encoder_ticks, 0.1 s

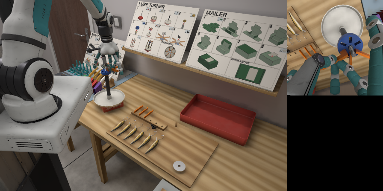R joints -78 28 106 -1 44 14, 170 514 1090, 2 2 -100, 41 91 3, 2, tips 0 -8 146, 89 -29 145, 6 8 146, -6 7 147, -90 -30 144. Torso joints 835. Base. Camera 420 -452 1561, -6 83 -56, 100 7 -1
1157,2365,3258,2033,2553,2202,2,0,-8,146,89,-29,145,6,8,146,-6,7,147,-90,-30,144,835,0,0,2048

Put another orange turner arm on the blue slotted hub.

1159,2368,3257,2033,2550,2201,0,0,8,136,90,-29,145,-3,-4,137,4,-6,137,-89,-29,145,835,0,0,2048
